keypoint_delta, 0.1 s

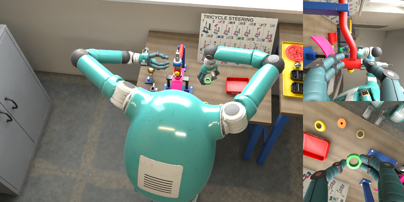R 201 1555 1072, 0 100 0, -95 0 -32, 29, tips 0 -24 145, 12 22 147, -12 21 146. L -21 1482 1155, 99 0 -16, 0 -100 0, 42, tips 0 30 146, 12 -29 146, -12 -29 146. Base. Camera 1704, -6 85 52, 100 7 0

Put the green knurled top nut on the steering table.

R503554499488500489513500510t500510497i500492497m500494498 L500500500500505500500496500t500500500i500500500m500500500
